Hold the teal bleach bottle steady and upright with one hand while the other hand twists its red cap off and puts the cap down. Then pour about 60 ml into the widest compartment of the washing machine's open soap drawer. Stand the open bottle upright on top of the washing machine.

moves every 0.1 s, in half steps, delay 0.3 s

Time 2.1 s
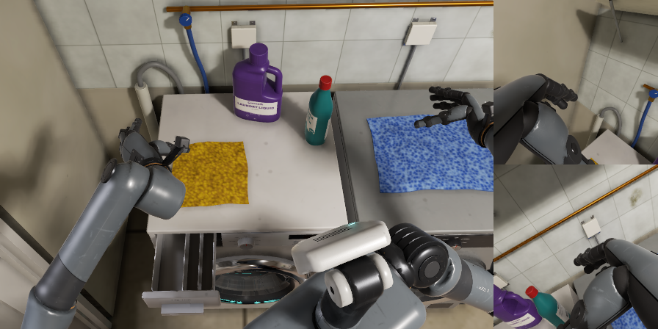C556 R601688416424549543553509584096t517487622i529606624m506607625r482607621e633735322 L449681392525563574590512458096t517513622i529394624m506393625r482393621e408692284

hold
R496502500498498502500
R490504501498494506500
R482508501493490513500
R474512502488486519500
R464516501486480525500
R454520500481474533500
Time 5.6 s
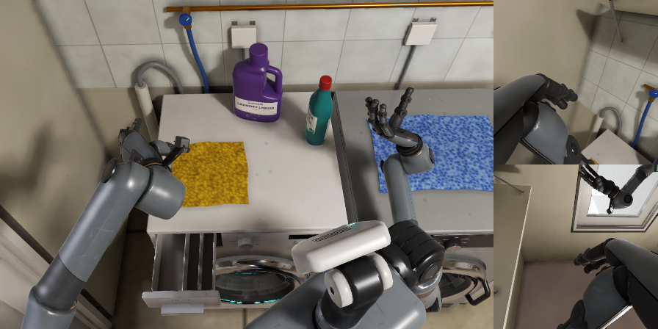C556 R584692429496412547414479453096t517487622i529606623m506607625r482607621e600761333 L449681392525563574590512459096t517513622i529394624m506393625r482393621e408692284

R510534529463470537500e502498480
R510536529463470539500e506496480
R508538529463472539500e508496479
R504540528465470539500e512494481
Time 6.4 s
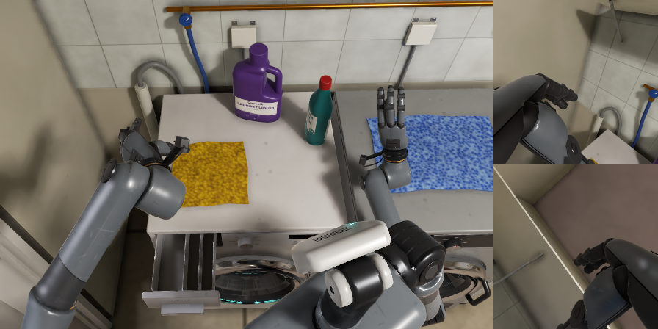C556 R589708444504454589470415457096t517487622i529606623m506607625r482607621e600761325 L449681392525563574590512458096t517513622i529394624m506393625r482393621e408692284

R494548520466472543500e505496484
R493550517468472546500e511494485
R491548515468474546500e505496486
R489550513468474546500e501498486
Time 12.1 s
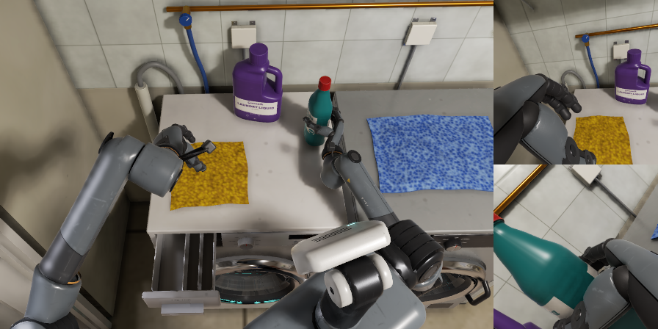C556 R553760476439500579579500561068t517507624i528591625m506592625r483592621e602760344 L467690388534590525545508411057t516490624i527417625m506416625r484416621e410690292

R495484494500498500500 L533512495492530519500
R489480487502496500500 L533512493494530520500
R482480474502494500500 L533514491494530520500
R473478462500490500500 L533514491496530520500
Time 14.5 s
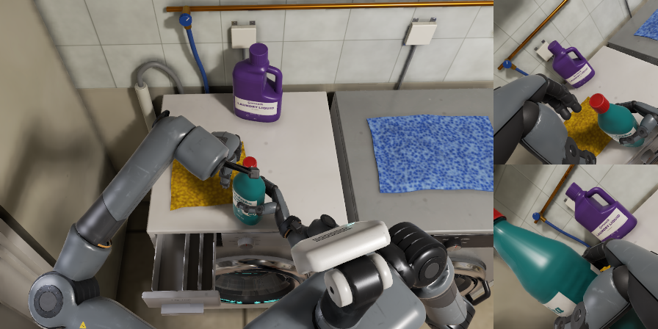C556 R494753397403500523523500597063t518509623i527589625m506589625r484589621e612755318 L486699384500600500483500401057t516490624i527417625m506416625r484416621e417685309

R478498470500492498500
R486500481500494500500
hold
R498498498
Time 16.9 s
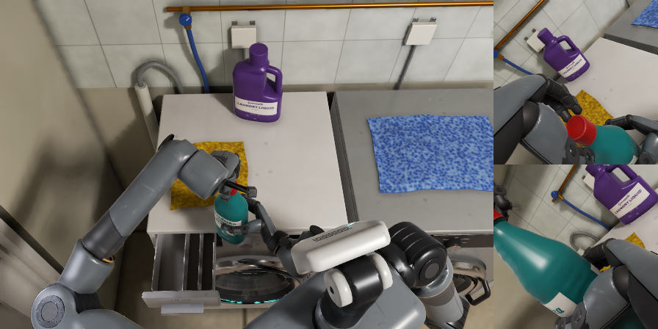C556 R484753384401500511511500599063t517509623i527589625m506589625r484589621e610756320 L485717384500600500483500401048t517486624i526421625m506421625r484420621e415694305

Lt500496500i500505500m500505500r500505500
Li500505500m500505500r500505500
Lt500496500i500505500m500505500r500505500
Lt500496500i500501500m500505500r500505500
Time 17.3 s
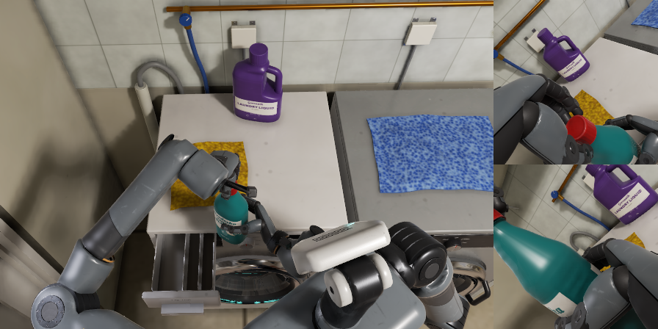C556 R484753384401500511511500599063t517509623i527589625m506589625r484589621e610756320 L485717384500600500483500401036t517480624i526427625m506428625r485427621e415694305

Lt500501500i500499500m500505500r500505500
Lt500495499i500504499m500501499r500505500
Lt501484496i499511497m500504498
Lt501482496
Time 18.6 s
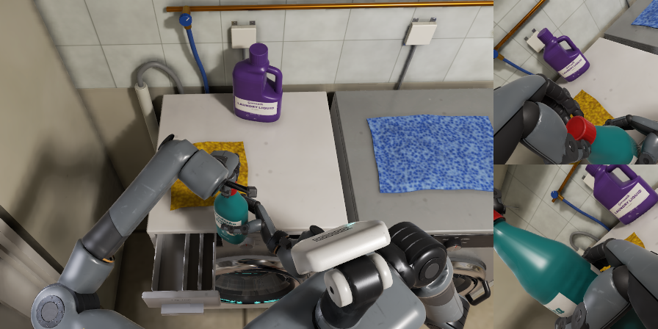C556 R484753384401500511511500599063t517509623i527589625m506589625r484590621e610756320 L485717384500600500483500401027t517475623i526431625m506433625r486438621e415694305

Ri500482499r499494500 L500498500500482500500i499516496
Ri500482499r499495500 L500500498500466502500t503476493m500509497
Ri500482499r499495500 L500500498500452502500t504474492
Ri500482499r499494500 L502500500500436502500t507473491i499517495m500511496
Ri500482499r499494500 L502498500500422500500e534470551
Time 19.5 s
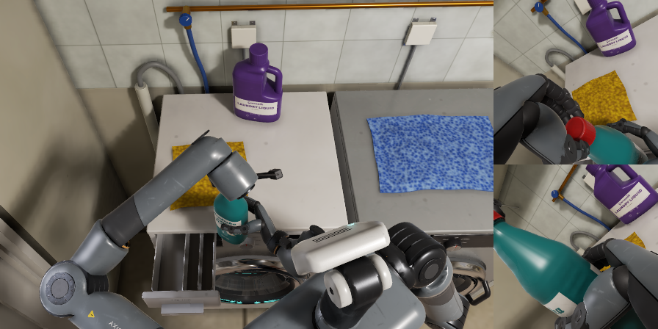C556 R484753384401500511511500599063t517509623i527589625m506589624r484590621e610756321 L485717384501600500542500409026t515475623i525432625m506433625r486438621e420687313

Ri500482499r499494500 L500498500500412502500e569416534
Ri500482499r499494500 L500498500500412500500e572428528
Ri500482499r499494500 L500498500500410500500e572438524
R500498498i500482499r499494500 L500498500500410500500e571446520
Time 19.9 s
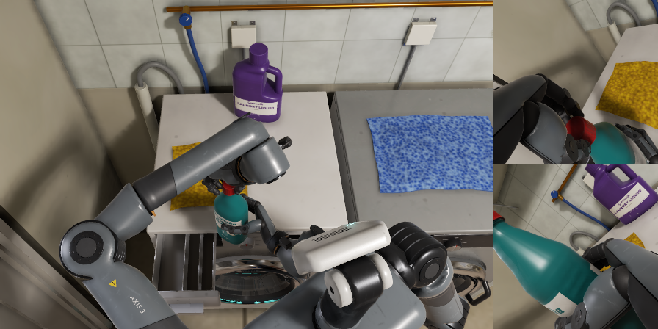C556 R484753384401500511511500599063t517510623i527589625m506589624r484590621e610756319 L485716384500600500589500455026t516475623i525431625m506433625r486438621e432669323

Ri500482499r499494500 L502500500500412500500e567456516
Ri500482499r499494500 L502500500500412500500e563466513
Ri500482499r499494500 L500500500498412500500e557472509
Ri500482499r499495500 L500498500500412500500e548482508
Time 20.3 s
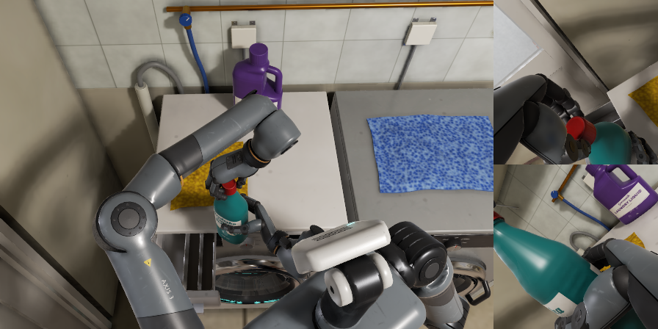C556 R484753384401500511511500599063t517510623i527589625m506589624r484590621e610756319 L485716384500600500598500521026t516475623i525431625m506433625r486438621e447655328

Ri500482499r499495500 L500498500500412500500e523502510
Ri500482499r499495500 L500498500500412498500
Ri500482499r499494500 L500500500500412498500
Ri500482499r499495500 L498500498498414500500
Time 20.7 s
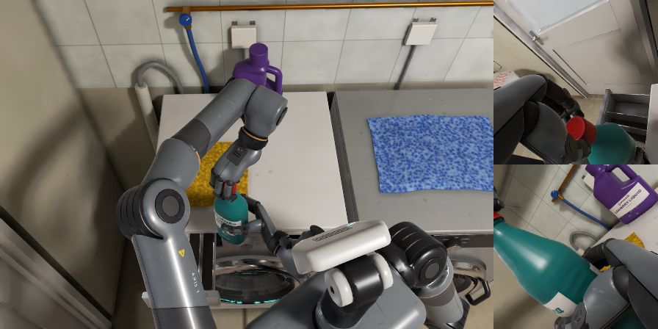C556 R484753384401500511511500599063t518510623i527589625m506589624r484590621e610756319 L485716385499600500563500577026t516475623i525431625m506433625r486438621e459649331

Ri500482499r499495500 L500500498498414500500
Ri500482499r499495500 L500498498500412500500e457508484
Ri500482499r499495500 L500498498500412500500
Ri500482499r499495500 L500498498500412498500
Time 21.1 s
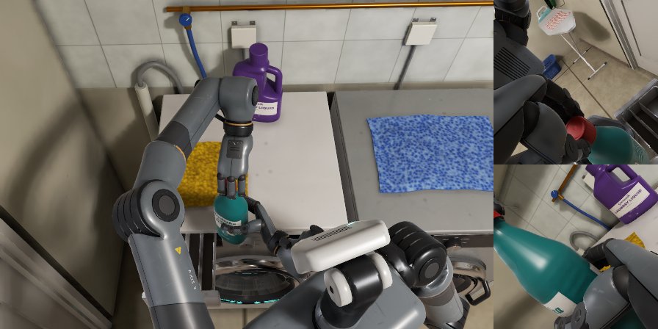C556 R484753384401500511511500599063t518510623i527589625m506589624r484589621e610756319 L485716385499600500502500600026t516475623i525431625m506433625r486438621e457654333

Ri500482499r499495500 L500498498500412498500
Ri500482499r499495500 L500498496500412500500e446480447
Ri500482499r499495500 L500498496500410500500
Ri500482499r499495500 L502498496502410500500
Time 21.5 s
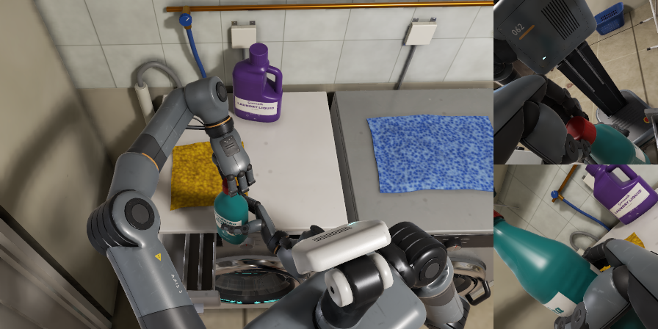C556 R484753384401500511511500599063t518510623i527589625m506589624r484589621e610756319 L485716385499600500440500580026t517475623i525431625m506433625r486438621e447655328

Ri500482499r499495500 L502498496502418498500t506473491m500510496
Ri500482499r499495500 L502498496502432498500
Ri500482499r499495500 L502498498500446500500e484476456
Ri500482499r499495500 L502500500500460500500
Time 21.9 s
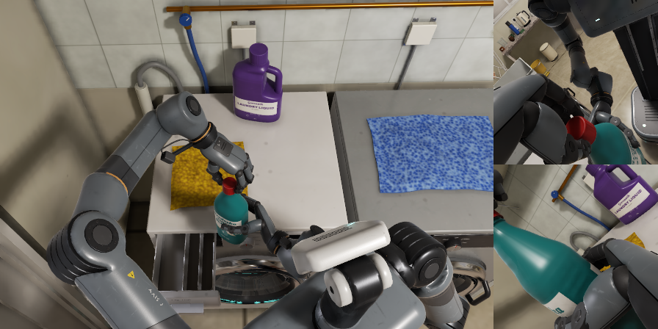C556 R484753384401500511511500599063t518510623i527589625m506589624r484590621e610756319 L485716385499600500403499525026t517475623i525431625m506433625r486438621e436651316

Ri500482499r498494500 L502498498500476500500
Ri500482499r498494500 L500494498500490500500
Ri500482499r498494500
Ri500482499r498495500 L500496500
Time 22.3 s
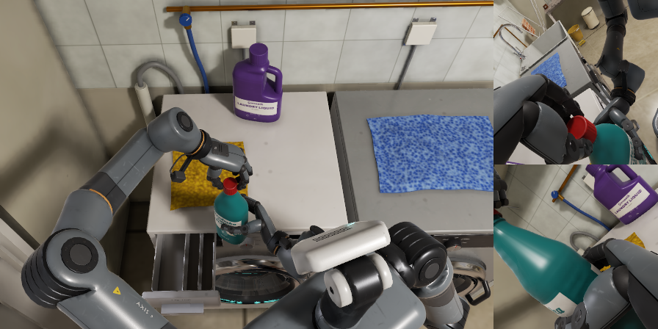C556 R484753384401500511511500599063t517510623i527589625m506589624r484590621e610756319 L485716384500600500401500488026t519475623i525431625m506434624r486438621e432646307

Ri500482499r498495500 Lt502473491m500508497
Ri500482499r498494500
Ri500482499r498494500
Ri500482499r498494500 L500498498500498500500
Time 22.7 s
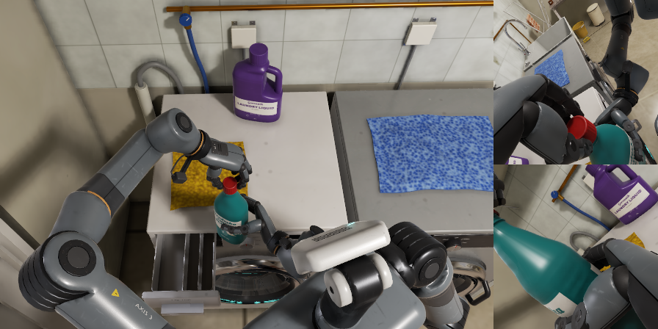C556 R484753384401500511511500599063t517510623i527589625m506589624r484590621e610756319 L485715385500600500401500486026t519475623i526431625m506434624r486438621e431645305

Ri500482499r498494500 L500494498
Ri500482499r498495500 L500488498502494500500
Ri500482499r498495500 L502482498502490500500
Ri500482499r498494500 L498478500500486500500
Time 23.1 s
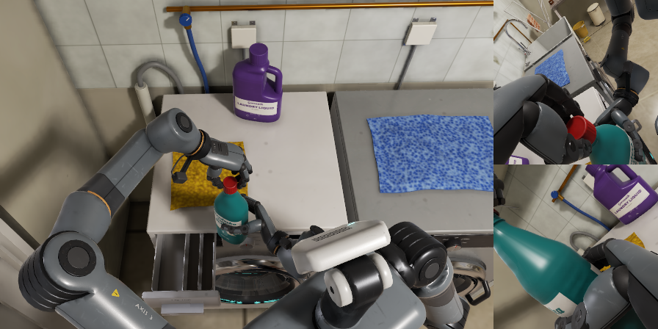C556 R484753384401500511511500599063t517510623i527589625m506589624r484590621e610756319 L485714384500600500401500485026t518475623i525431625m506433624r486438621e431645305

Ri500482499r498494500 L494476501500482500500
Ri500482499r498494500 L488474503500478500500
Ri500482499r498495500 L479476506500474500500
Ri500482499r498495500 L471482510500470500500
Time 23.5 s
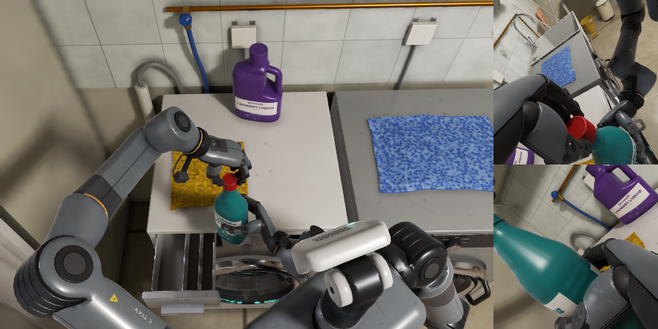C556 R484753384401500511511500599063t517510623i527589625m506589624r484590621e610756319 L485710385500600500403500476026t518475623i525431625m506433624r486438621e431643303

Ri500483499r498495500 L461488513500468500500
Ri500483499r498495500 L451496516500466500500
Ri500482499r498495500 L442502519500464500500
Ri500482499r498494500 L440510521500464500500
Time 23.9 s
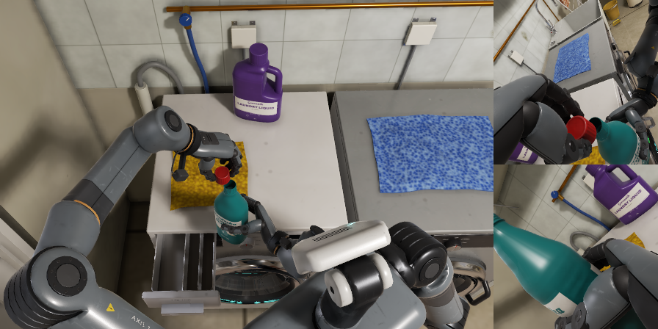C556 R484753384401500511511500599063t517510623i527589625m506589624r484590621e610756319 L479706386500600500410500457026t518475623i525431625m506433624r486438621e431640298

Ri500483499r498494500 L440514521500466500500
Ri500483499r498495500 L446524518500468502500e489510493
Ri500483499r498495500 L453538516500470502500e488512497
Ri500483499r498495500 L457554514500472500500e486518503
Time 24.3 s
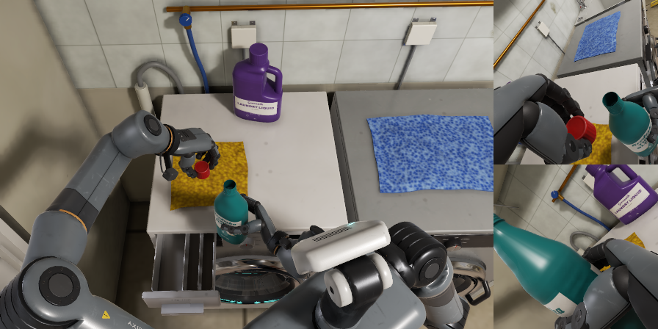C556 R484753384401500511511500599063t517510623i527589625m506589624r484590621e610756319 L467707391500600500424500435026t518475623i525431625m506433624r486438621e430640293

Ri500483499r498495500 L463568511500474500500e481528506
Ri500483499r498495500 L471580510500478500500
Ri501483499r498495500 L477590508502480500500
Ri501483499r498495500 L481598506502482502500t502473491
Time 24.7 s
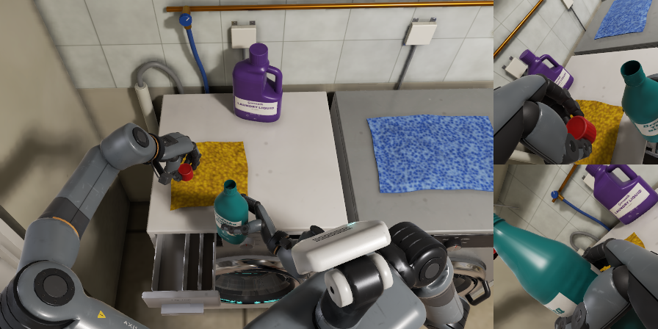C556 R484753384401500511511500599063t517510623i527589625m506589624r484590621e610756319 L456717394500600500441500419026t518475623i525431625m506433624r486438621e427642293

Ri501483499r498495500 L483604507500482502500
Ri501483499r498495500 L483604507500482500500
Ri501483499r498495500 L481604506500482500500
Ri501483500r498495500 L481600506500482500500
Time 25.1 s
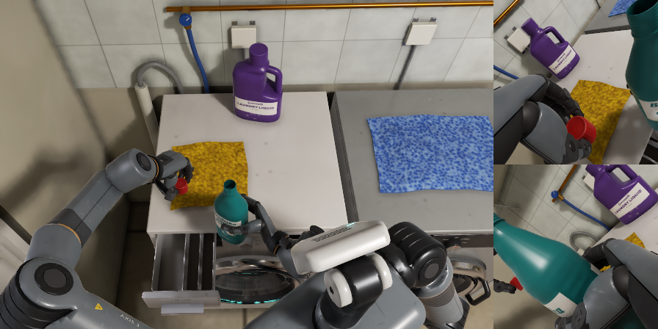C556 R484753384401500511511500599063t517510623i527589625m506589624r484590621e610756319 L451737396500600500453500412026t517475623i525431625m506433624r486438621e424649297

Ri501483500r498495500 L484598505502482500500
Ri501483499r498495500 L486590505502484500500
Ri501482499r498495500 L488578503500488500500
Ri501482499r498495500 L490566503500490502500
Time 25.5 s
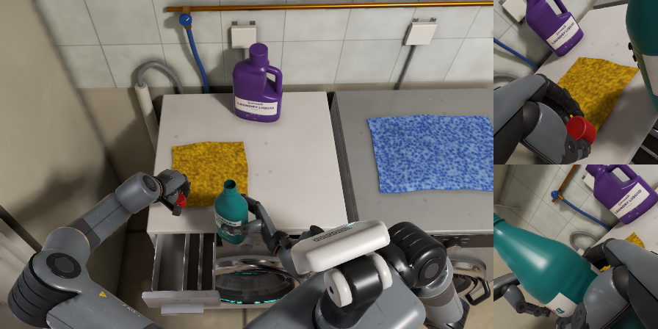C556 R484753384401500511511500599063t517510623i527589625m506589624r484590621e610756319 L447760397500600499466500406026t516475623i525431625m506433624r486438621e422659304

Ri501483499r498495500 L494554501502492502500
Ri501483499r498495500 L496542502
Ri501483499r498495500 L498530500500498500500
Ri501483499r498495500 L498518500
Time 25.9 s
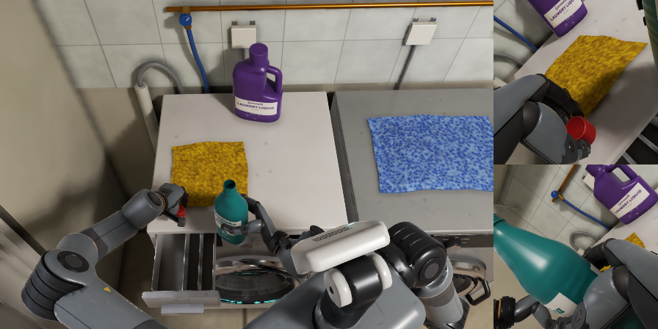C556 R484753384401500511511500599063t517510623i527589625m506589624r484590621e610756319 L445776398500600500475500403026t516475623i525431625m506433624r486438621e420670309

Ri501483499r498495500 L500512500
Ri501483499r498495500 L502508500t505474491
Ri501483499r498495500 L500506498
Ri501483499r498495500
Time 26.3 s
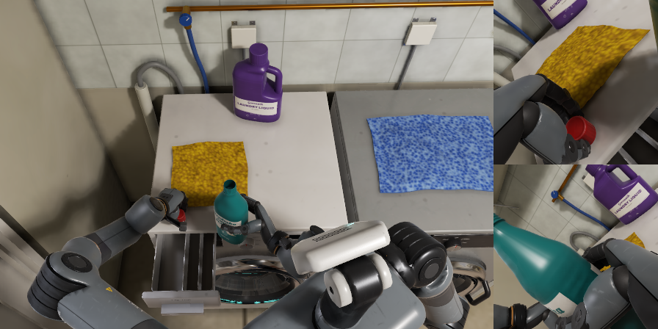C556 R484753384401500511511500599063t517510623i527589625m506589624r484590621e610756319 L444782398500600500476500403026t516475623i525431625m506433624r486438621e420676311

Ri501483499r498495500 L500500500
Ri501483500r498495500
Ri501483500r498495500
Ri501483499r498495500
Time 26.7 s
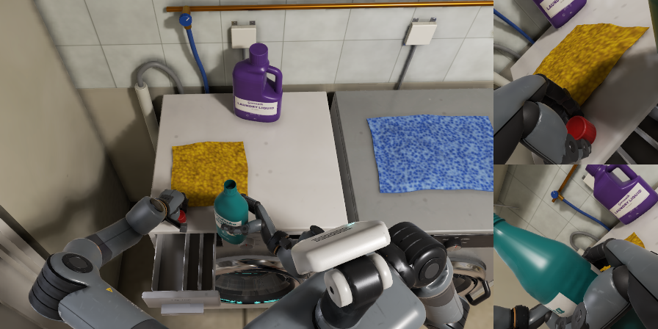C556 R484753384401500511511500599063t517510623i527589625m506589624r484590621e610756319 L444784398500600500476500403026t517475623i526431625m506433624r486438621e419677311

Rt503522499i501482499r497495500 L500502498
Ri501482499r497495500 L500504498
Ri501483499r497495500 L500506500
Rt502523499i501483499r497495500 L500500500
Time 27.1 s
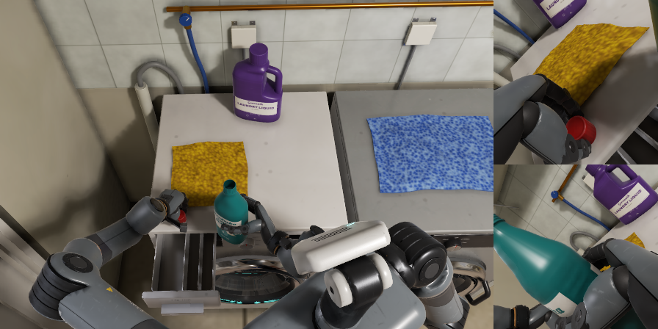C556 R484753384401500511511500599063t517510623i527589625m506589624r484590621e610756319 L444784398500600500476500403026t517475623i526431625m506433624r486438621e420677311

Ri501483499r497495500
Ri501483499r497495500
Ri501483499r497495500
Ri501483499r497495500
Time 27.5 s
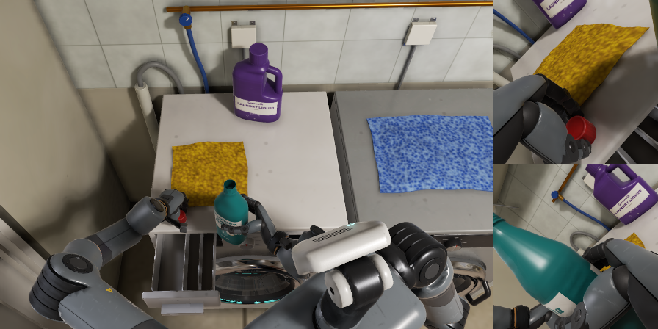C556 R484753384401500511511500599063t517509623i527589625m506589624r484590621e610756319 L444784398500600500476500403026t517475623i526431625m506433624r486438621e419677311

Rt502524498i501483499r497495500
Ri501483499r497495500 Lt503475493
Ri501483499r497495500 Lt502488497i499508498m500504499
Ri501483500r497495500 Lt501500500i500499500m500499500
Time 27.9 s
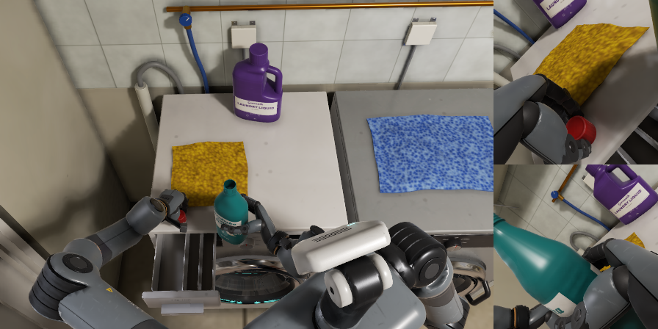C556 R484753384401500511511500599064t517509624i527589625m506589624r484590621e610756319 L444784398500600500476500403026t517475623i526431625m506433624r486438621e419677311

Ri501483500r497495500 Lt500501500r500499500
Ri501483500r497495500 Lt500501500i500499500m500498500r500498500
Rt502523499i501482499r497495500 Lt500501500i500498500m500498500r500497500
Ri501482499r497495500 Lt500503500i500497500m500497500r500496500
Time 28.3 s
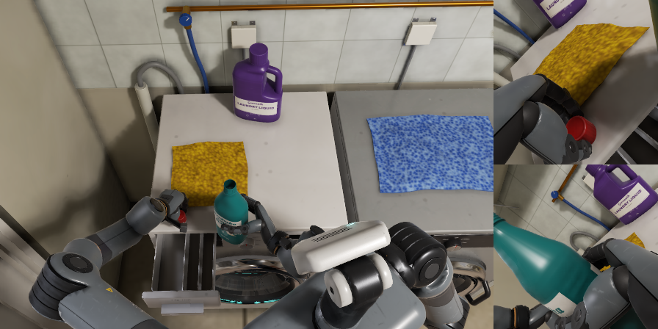C556 R484753384401500511511500599063t517510623i527589625m506589624r484590621e610756319 L444784398500600500476500403029t517477623i526430625m506432625r486438621e419677311

Ri501482499r497495500 Lt500509500i501491500m500491500r499490500
Ri501483499r497495500 Lt500513500i501488500m500487500r499485500
Rt502524498i501483499r497495500 Lt500516500i501485500m500484500r498480500
Ri501483499r497495500 Lt500516500i502484500m500483500r499483501
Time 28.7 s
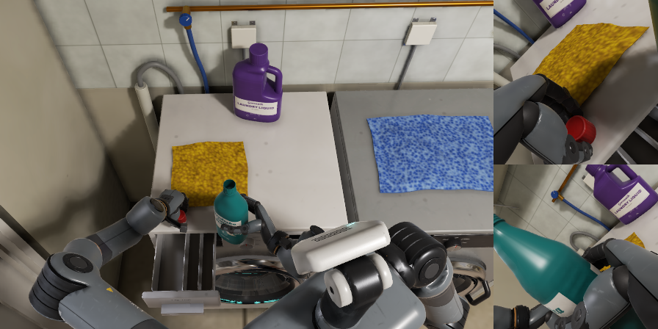C556 R484753384401500511511500599064t517509624i527589625m506589624r484590621e610756319 L444784398500600500476500403034t517479623i526427625m506429625r486434621e420677311

Ri501483499r497495500 Lt500517500i502483500m500482500r498479500
Ri501483499r497495500 Lt500514500i502484499m500482500r498483499
Ri501483499r497495500 Lt500513498i501489498m500486500r498484499
Ri501482499r497495500
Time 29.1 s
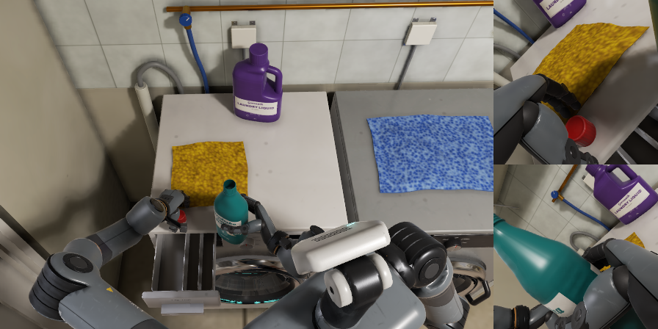C556 R484753384401500511511500599063t517509624i527589625m506589624r484590621e610756319 L444784398500600500476500403072t517497624i528408625m506410625r484412622e420677311

Rt502523498i501482499r497495500
Ri501482500r497495500
Ri501483500r497495500
Ri501482500r497494500
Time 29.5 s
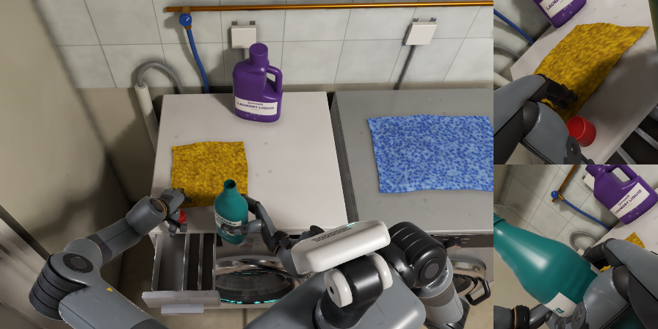C556 R484753384401500511511500599063t517510623i527589625m506589624r484590621e610756319 L444784398500600500476500403096t517512622i529395624m506393625r482394621e420677311

Rt502522499i501482499r497494500
Ri501482499r497494500
Ri501482499r497494500
Ri501483499r497495500
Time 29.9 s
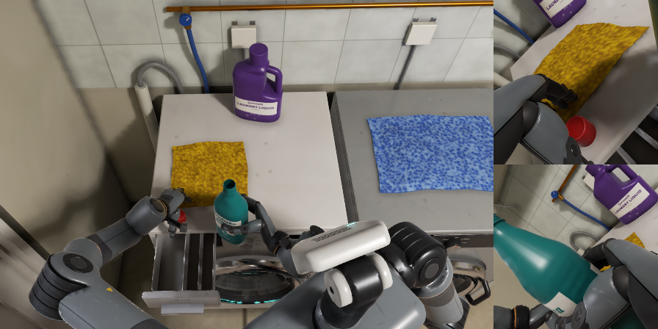C556 R484753384401500511511500599063t517510623i527589625m506590624r484590621e610756319 L444784398500600500476500403096t517513622i529394623m506393625r482393621e420677311

Ri501483499r497495500
Ri501483499r497495500
Ri501483499r497495500e507498515
Ri501483499r497495500e517496540
